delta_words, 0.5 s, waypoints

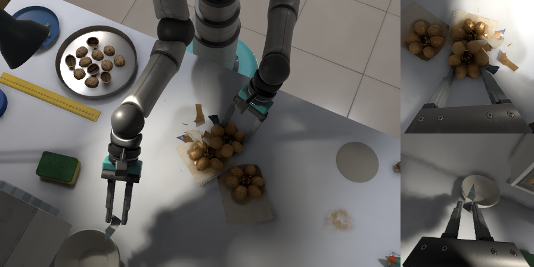R -184 950 147, -15 59 -80, -99 -10 11, 23. L 101 1038 391, -31 90 -30, -78 -6 62, 62. Camera 1055, 0 94 35, 100 -1 0

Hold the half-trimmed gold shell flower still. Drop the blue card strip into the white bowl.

R left 27 up 3 near 43 tipnear 7 cw 20 tipright 3 close 1 L tipaway 0 close 2
